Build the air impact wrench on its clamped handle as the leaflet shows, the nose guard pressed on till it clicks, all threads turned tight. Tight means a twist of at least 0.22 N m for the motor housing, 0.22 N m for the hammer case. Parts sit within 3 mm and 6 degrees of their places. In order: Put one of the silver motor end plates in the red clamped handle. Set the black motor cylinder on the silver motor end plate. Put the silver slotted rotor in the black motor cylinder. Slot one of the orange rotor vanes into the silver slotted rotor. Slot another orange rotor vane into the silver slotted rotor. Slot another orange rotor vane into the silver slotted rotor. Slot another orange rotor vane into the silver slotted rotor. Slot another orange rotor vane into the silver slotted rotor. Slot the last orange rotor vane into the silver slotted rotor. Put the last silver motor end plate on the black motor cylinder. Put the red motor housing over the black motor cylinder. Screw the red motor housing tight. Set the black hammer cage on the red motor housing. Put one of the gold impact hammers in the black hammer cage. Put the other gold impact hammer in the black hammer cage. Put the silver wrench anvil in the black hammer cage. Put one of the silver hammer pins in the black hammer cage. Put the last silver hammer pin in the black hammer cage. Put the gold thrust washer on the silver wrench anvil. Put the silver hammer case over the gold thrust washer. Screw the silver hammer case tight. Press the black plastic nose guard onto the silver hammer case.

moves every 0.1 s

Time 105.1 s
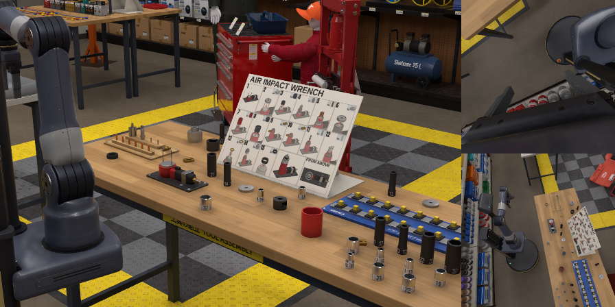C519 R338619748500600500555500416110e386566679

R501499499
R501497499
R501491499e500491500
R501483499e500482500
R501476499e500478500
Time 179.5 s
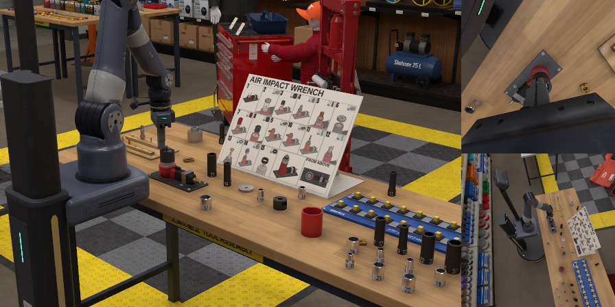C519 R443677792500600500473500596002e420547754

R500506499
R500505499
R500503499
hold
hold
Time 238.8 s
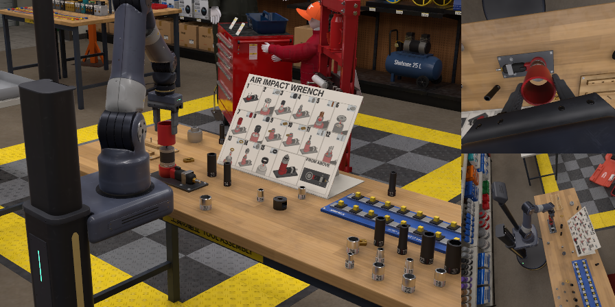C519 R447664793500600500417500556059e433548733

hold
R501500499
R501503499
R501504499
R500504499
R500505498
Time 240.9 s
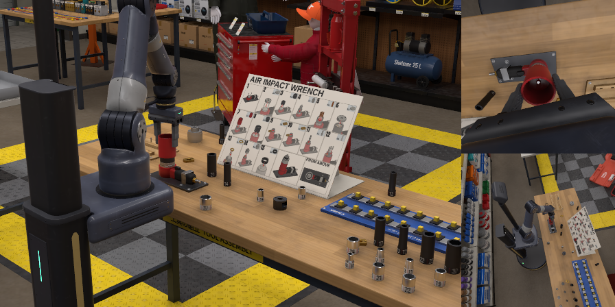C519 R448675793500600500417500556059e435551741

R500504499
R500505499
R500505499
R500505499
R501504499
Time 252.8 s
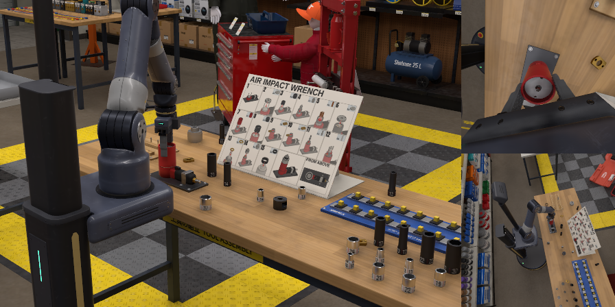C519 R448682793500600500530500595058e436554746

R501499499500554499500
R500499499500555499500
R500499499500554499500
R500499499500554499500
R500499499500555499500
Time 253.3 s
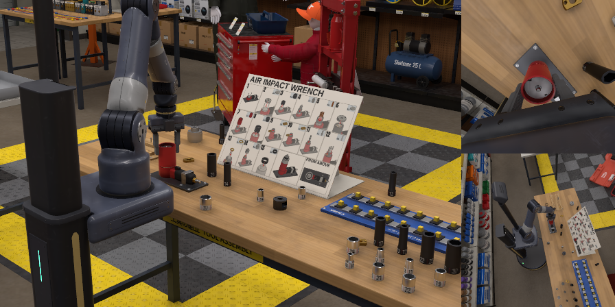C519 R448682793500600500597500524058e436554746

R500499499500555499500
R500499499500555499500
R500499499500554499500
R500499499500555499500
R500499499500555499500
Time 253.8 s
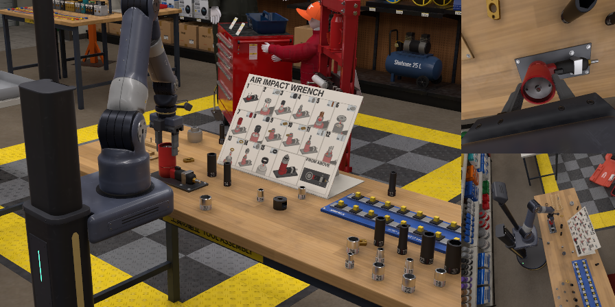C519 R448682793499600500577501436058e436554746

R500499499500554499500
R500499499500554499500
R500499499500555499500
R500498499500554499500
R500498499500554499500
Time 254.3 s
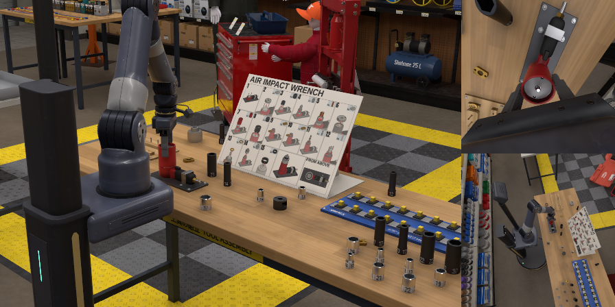C519 R448682793500600501476501403058e436554746

R500498499500555500500
R500498499500554500500
R500498499500555500500
R500498500500554500500
R500498500500554500500
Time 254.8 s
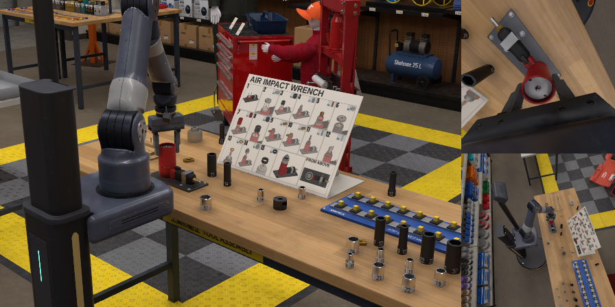C519 R448682793500600500405500470058e436554746

R500498500500542500500
R500498500500521500500
hold
hold
R500498500500499500510
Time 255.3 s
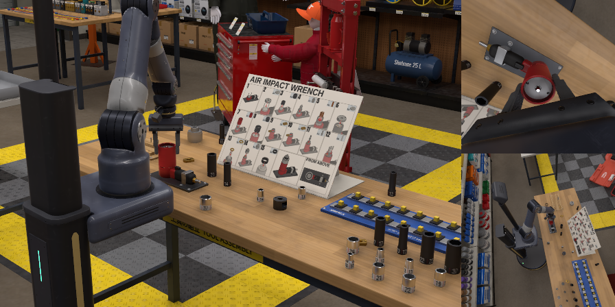C519 R448682793500600500400500499059e436554746

R500498500500499500509
hold
R500500498500500500500
R500500499500496500500
R500499499500477500500
R501499499500457500500
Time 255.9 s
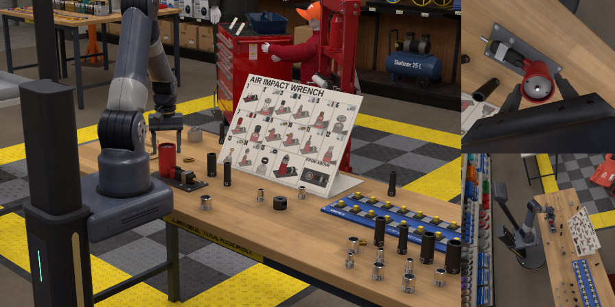C519 R448682793500600500401500484067e436554746

R501500499500448500500
R500500499500446500500
R500499499500446500500
R500499499500445500500
R500500499499446500500
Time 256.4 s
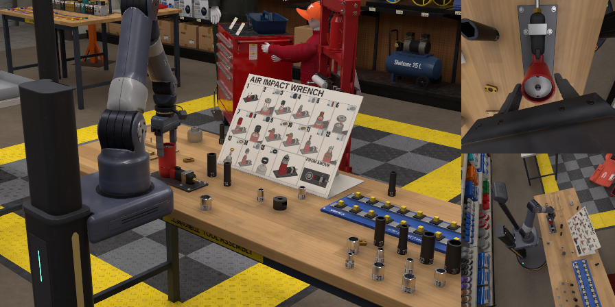C519 R448681793500600501462501408067e436554746

R500500499499446500500
R501499499500446500500
R501499499500445501500
R500500499500446501500
R500500499500446500500
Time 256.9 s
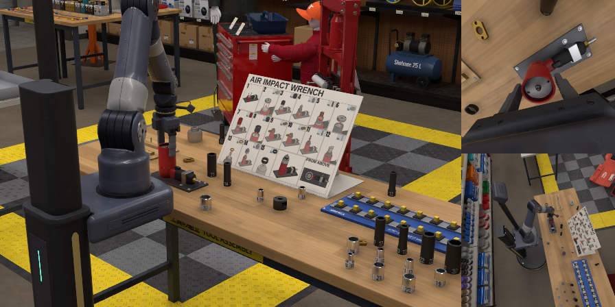C519 R448682793500600500551500414067e436554746

R500499499500445500500
R500499499500445500500
R501500499500445500500
R501500499500446500500
R500499499500446500500
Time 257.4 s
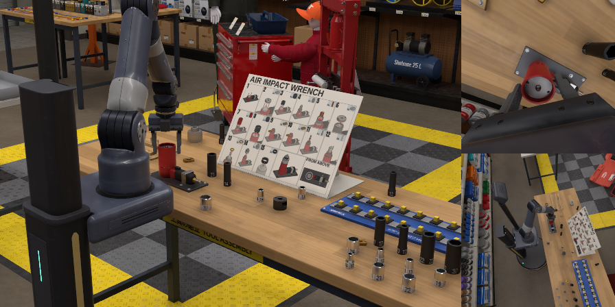C519 R448682793500600500600500499067e436554746

R500499499500446500500
R500499499500445500500
R500500499500446500500
R500500499500445500500
R501500499500445500500
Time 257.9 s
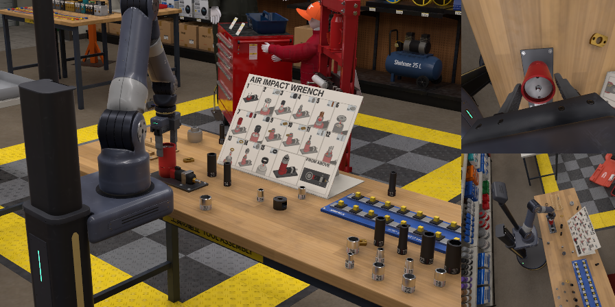C519 R448682793500600500553500585067e436554746

R501499499500446500500
R500499499500446500500
R500499499500446500500
R500500499500445500500
R500500499500446500500
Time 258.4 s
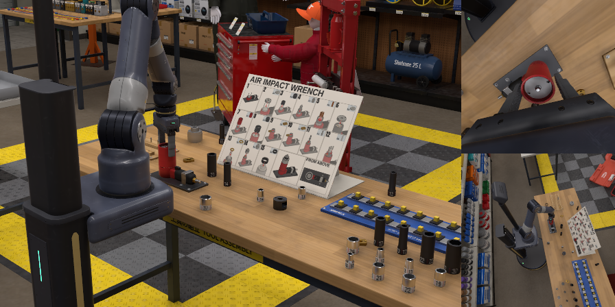C519 R448682793500600500455500589067e436554746

R500499499500449500500
R501499499500469500500
R501499499500489500500
R500500499500498500500
hold
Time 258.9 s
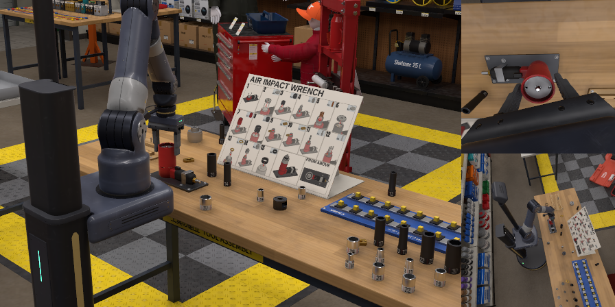C519 R448681793500600500412500548067e436554746

hold
hold
R501499499500500500460
R501499499500500500460
R500499499500500500460
R500500499501500500490
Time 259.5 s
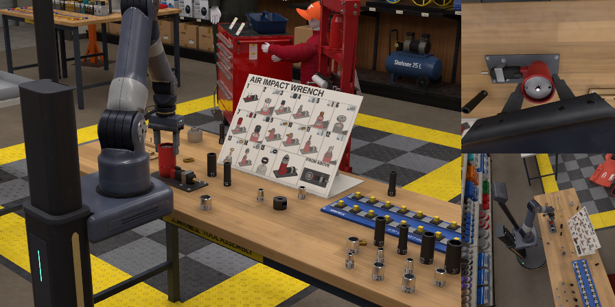C519 R448682793500600500412501548059e436554746

R500500499501500500490
R500500499500500500490
R500500499500513500500
R500500499500534500500
R500500499500549500500
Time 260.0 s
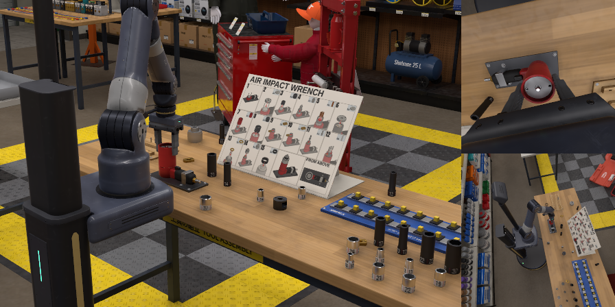C519 R448682793501600500426500567058e436554746

R500500499500554500500
R500500499500554500500
R500499499501554500500
R500499499501555500500
R500499499501555500500
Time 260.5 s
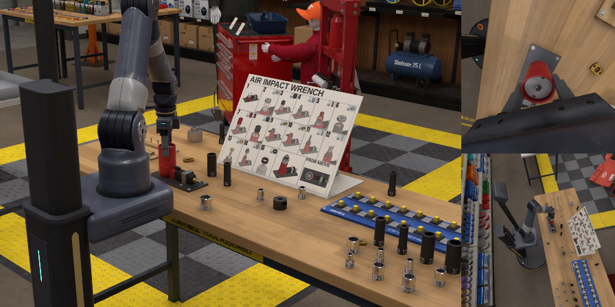C519 R448682793500600500509500600058e436554746

R500499499501555500500
R500499499501555500500
R500499499501555499500
R500499499501554499500
R500499499500554499500
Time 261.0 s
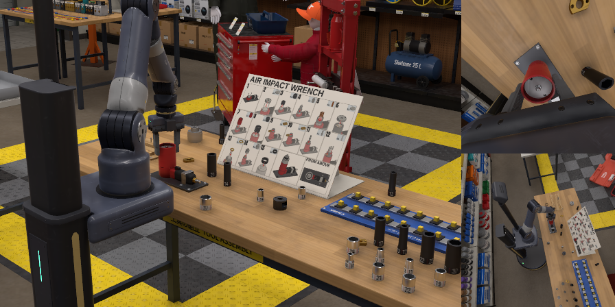C519 R448682793500600500594500534058e436554746

R500499499500555499500
R500499499500555499500
R500499499500555499500
R500499499500554499500
R500499499500554499500
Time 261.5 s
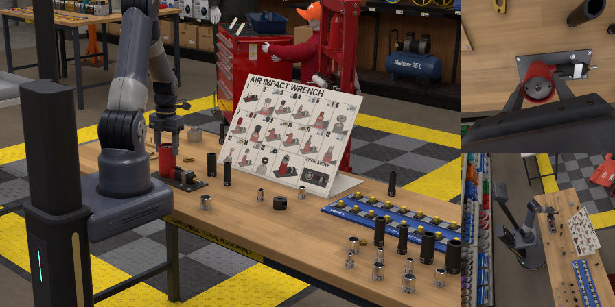C519 R448682793499600500578501437058e436554746

R500499499500555499500
R500499499500554499500
R500499499500554499500
R500499499500555499500
R500499499500555500500
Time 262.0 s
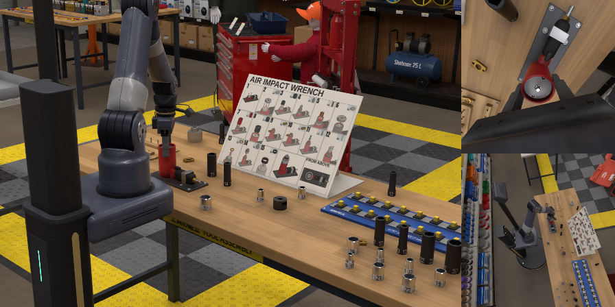C519 R448682793500600501486501401058e436554746

R500499499500554500500
R500499499500555500500
R500499499500555500500
R500498499500554500500
R500498499500555500500
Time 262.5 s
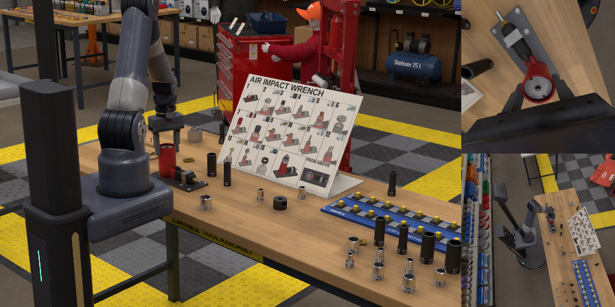C519 R448682793500600500408500460058e436554746

R500498499500543500500
R500498499500521500500
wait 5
R500497499
hold
hold
R500497499500500500510
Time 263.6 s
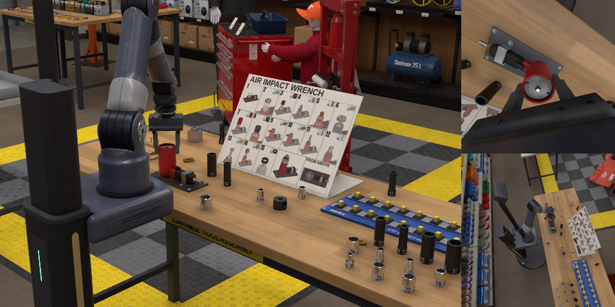C519 R448682793500600500400500498058e436554746

R500497499500500500509
hold
hold
R500500499500488500500
R500500499500467500500
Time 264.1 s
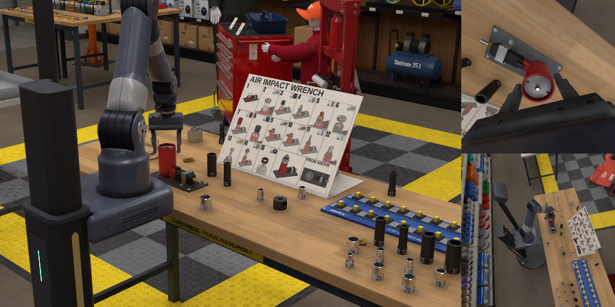C519 R448681793500600500400500491067e436554746

R500500499500452500500
R500500499500447500500
R500499499500446500500
R500499499499446500500
R501499499499447500500
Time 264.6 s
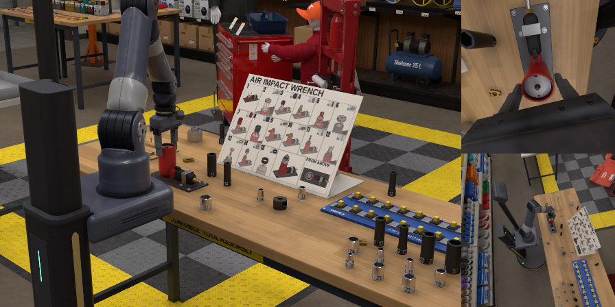C519 R447681793500600500450500413067e436554746

R501500499500446500500
R500500498500447501500
R500499499500447501500
R501499499500447500500
R500499499500446500500
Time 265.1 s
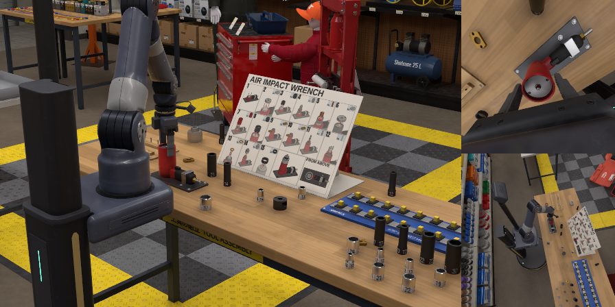C519 R448681793500600500547500412067e436554746

R500500499500446500500
R500500499500447500500
R500500499500459500500
R500499499500480500500
R501499499500495500500
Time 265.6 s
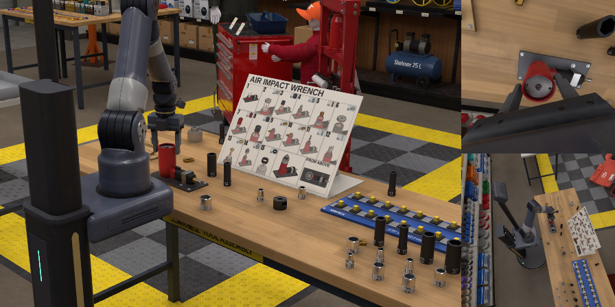C519 R447681793500600500595500469067e436554746

hold
hold
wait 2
R500500499
R500501499
hold
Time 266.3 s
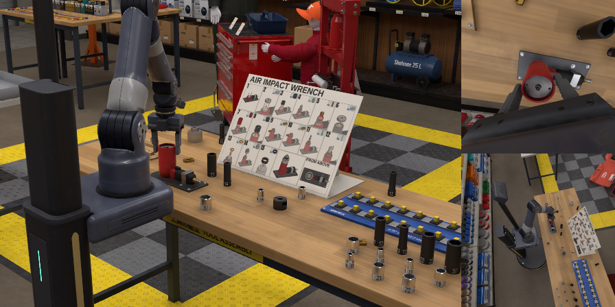C519 R448682793500600500596500470067e436554746

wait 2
R500499499500500500460
R500500499500500500460
R500500499500500500460
R500500500500500500490
R500500500500500500490
R500500500500500500490
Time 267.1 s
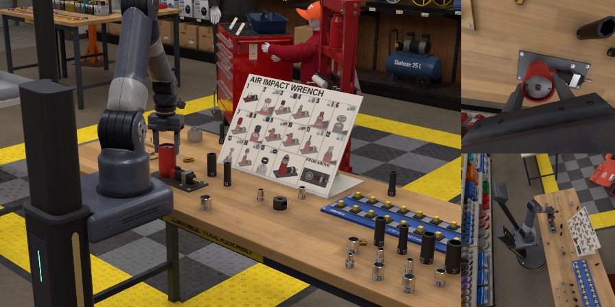C519 R448682793500600500596500470058e436554746

R500500500500509500500
R500500500500525500500
R500500500500537500500
R500500500500541500500
R500500500500541500500
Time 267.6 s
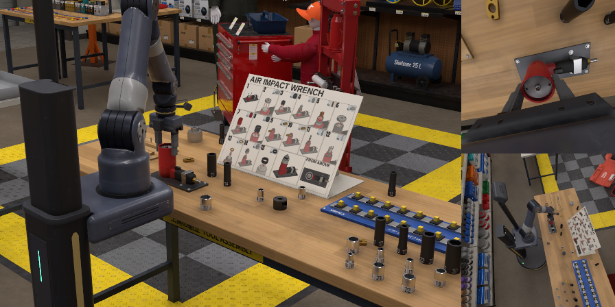C519 R448682793500600500571500430058e436554746

R500500499500541500500
R500500499500538500500
R500500499500533500500
R500500499500529500500
R500499499500527500500
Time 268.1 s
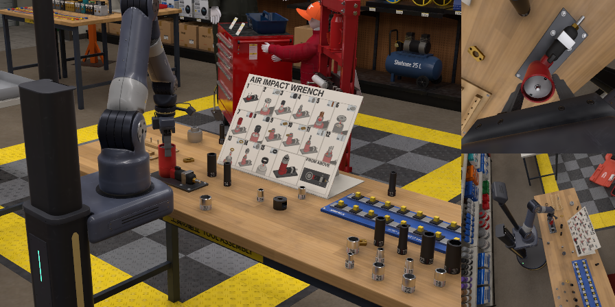C519 R448682793500600500517500402058e436554746

R500499499500521500500
R500499499500510500500
hold
hold
R500499499500509499500
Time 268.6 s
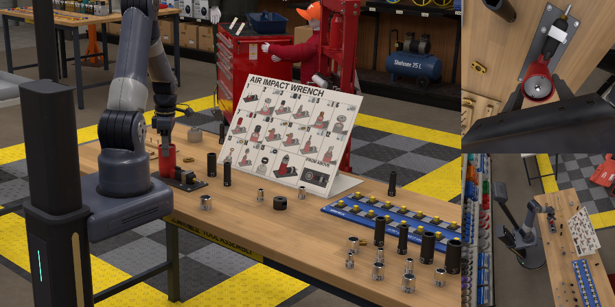C519 R447682793500600500494500400058e436554746

R501499499500515499500
R500499499500511500500
hold
hold
hold
hold
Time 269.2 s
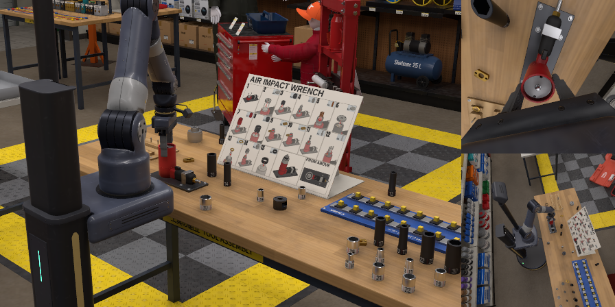C519 R448682793500600500481500402058e436554746

R500499499500501500512
hold
hold
R501500499
hold
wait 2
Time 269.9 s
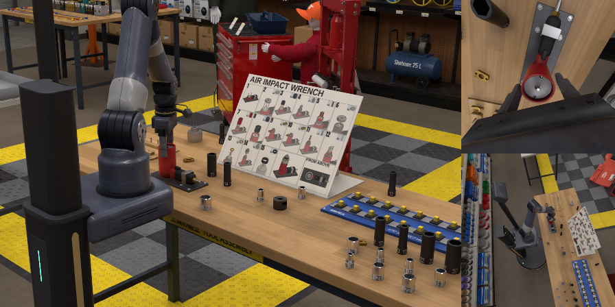C519 R448682793500600500480500402070e436554746

R500489499
R501478499
R503472497
R506473494
R514480489
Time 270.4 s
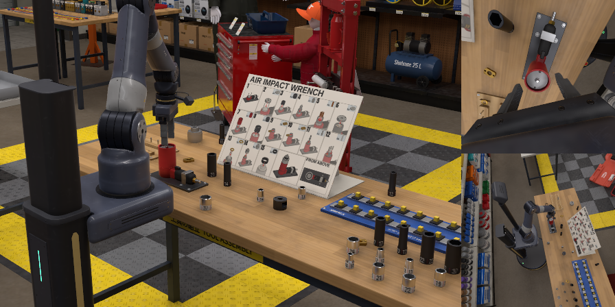C519 R449670792500600500480500402070e434550738

R523490484500500500492
R532498478
R538502472
R542503470
R543503469
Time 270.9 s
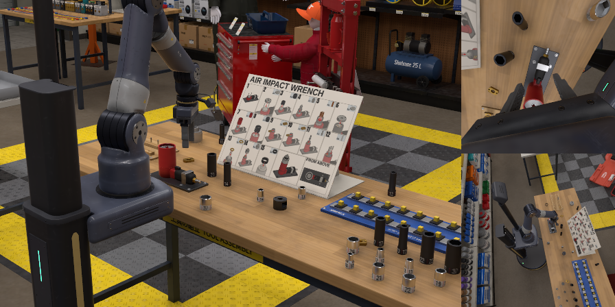C519 R468670778500600500480500402062e440548730

R544503468
R544503468
R544504468
R545504469
R545503469
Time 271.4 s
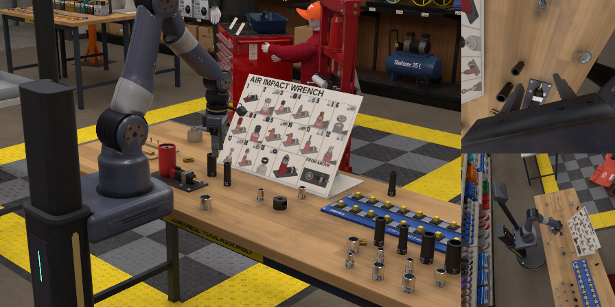C519 R492672761500600500480500402062e450549726

R544503469
R544503469
R544504469
R545504468
R544504468
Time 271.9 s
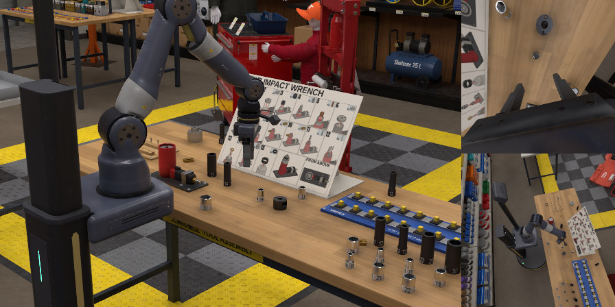C519 R516673744500600500480500402062e462553721

R543503470
R541504472
R535509475
R528515480
R519525486
